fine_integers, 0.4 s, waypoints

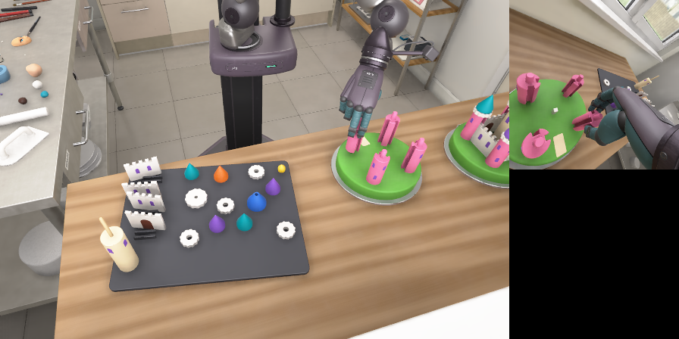R 547 244 122, -1 -3 -100, 86 -51 0, 27, tips 15 26 124, 24 67 125, 6 68 125, -10 38 58, -22 42 51. Camera 1131 -51 678, -65 5 -76, 9 100 -1
54730,24403,12230,27145,15473,-341,2652,1520,2582,12421,2417,6718,12500,585,6750,12535,-961,3847,5805,-2169,4196,5094

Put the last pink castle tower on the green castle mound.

54722,24428,10938,27147,15475,-330,1177,1614,4256,12001,2296,5949,12312,626,5787,12231,-974,3877,5790,-2137,4199,5087
